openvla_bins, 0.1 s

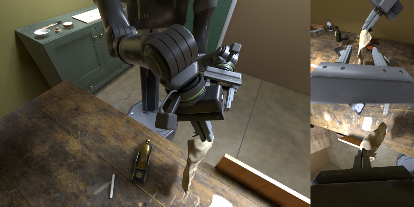R 117 72 355, 44 73 52, -82 9 57, 2. L 175 -1 449, -36 79 -50, -93 -28 23, 56. Camera 618, 2 -67 -74

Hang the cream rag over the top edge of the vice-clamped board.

127 128 128 128 128 128 0 128 128 128 128 128 128 129
